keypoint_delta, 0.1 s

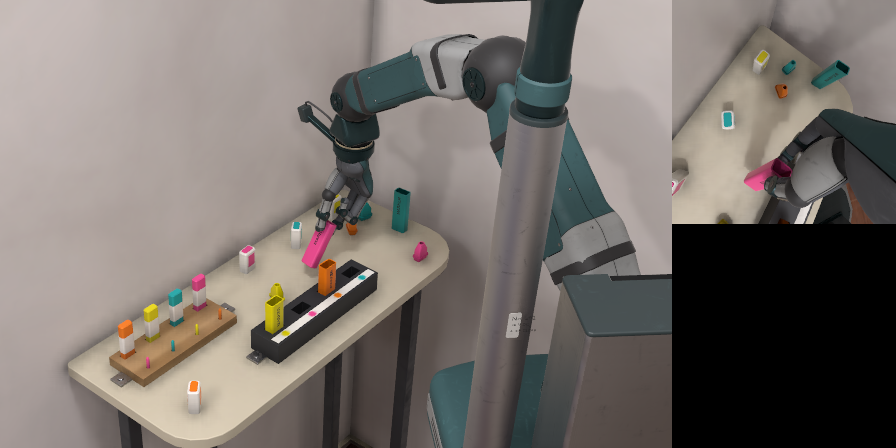R 20 994 1465, -47 80 -38, 62 60 51, 6, tips 15 31 124, 16 60 126, 6 44 69. Base. Camera 1083, 2 56 83, 100 -3 0

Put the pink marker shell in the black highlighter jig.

R500498500504502503497496497t500504500i500497499m500500500 B500500500
